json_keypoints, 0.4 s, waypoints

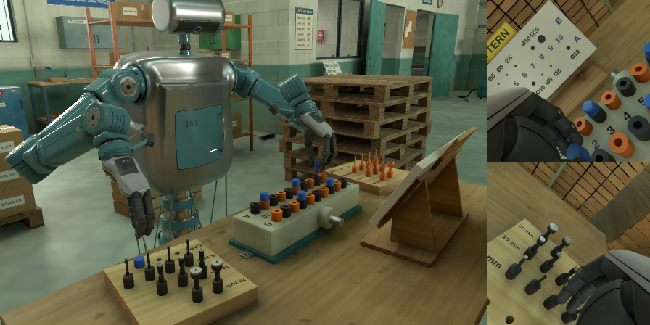R 463 -448 916, 0 0 -100, 96 -28 0, 28, tips 15 26 124, 24 68 125, 6 68 126. L 540 82 942, -1 0 -100, -100 3 1, 12, tips 15 -33 124, 24 -61 125, 6 -60 125. Base. Camera 1075 -812 1238, -65 71 -28, 74 67 -2
{"right": {"points": [463.6, -448.6, 1035.9, 440.3, -441.8, 916.0, 486.1, -455.0, 915.8], "thumb": [15.1, 25.5, 124.0], "index": [23.7, 68.1, 125.1], "middle": [6.4, 68.4, 125.7]}, "left": {"points": [541.2, 81.8, 1062.1, 524.4, 82.6, 942.2, 556.6, 81.6, 942.0], "thumb": [15.2, -33.3, 123.6], "index": [23.6, -60.6, 125.1], "middle": [5.8, -60.5, 124.7]}, "base": [0.0, 0.0, 0.000]}

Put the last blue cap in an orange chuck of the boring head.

{"right": {"points": [461.9, -455.4, 1029.9, 438.6, -448.4, 910.0, 484.4, -462.1, 909.8], "thumb": [15.3, 25.4, 124.0], "index": [23.6, 68.1, 125.1], "middle": [7.2, 67.8, 125.7]}, "left": {"points": [542.9, 73.9, 1057.1, 532.4, 74.2, 937.1, 552.3, 73.7, 937.0], "thumb": [17.1, -48.7, 118.5], "index": [22.0, -51.7, 122.0], "middle": [5.7, -53.4, 121.6]}}
